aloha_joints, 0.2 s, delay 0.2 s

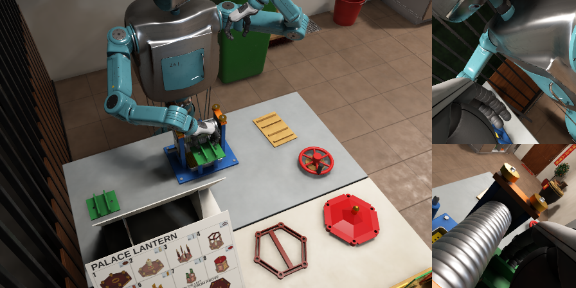R joints 81 21 -52 71 89 -85 -47, 576 -78 145, 1 0 -100, 1 100 0, 38, tips 15 19 124, 21 72 125, 4 73 125. L joints 96 49 -27 122 136 -102 -7, 285 192 372, 0 0 -100, 18 98 0, 38, tips 15 -20 124, 21 -74 125, 4 -73 125. Torso joints 238. Base. Camera 1448 -412 1246, -59 26 -76, 40 91 0
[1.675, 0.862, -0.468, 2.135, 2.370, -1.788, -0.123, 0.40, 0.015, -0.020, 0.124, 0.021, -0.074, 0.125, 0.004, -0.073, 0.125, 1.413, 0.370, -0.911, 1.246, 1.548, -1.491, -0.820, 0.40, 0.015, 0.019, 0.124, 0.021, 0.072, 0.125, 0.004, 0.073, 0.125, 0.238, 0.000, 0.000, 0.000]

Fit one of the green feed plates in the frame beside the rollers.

[1.675, 0.861, -0.469, 2.135, 2.369, -1.788, -0.123, 0.40, 0.015, -0.020, 0.124, 0.021, -0.074, 0.125, 0.004, -0.073, 0.125, 1.412, 0.370, -0.911, 1.246, 1.548, -1.490, -0.821, 0.46, 0.015, 0.016, 0.124, 0.021, 0.076, 0.125, 0.004, 0.076, 0.125, 0.238, 0.000, 0.000, 0.000]
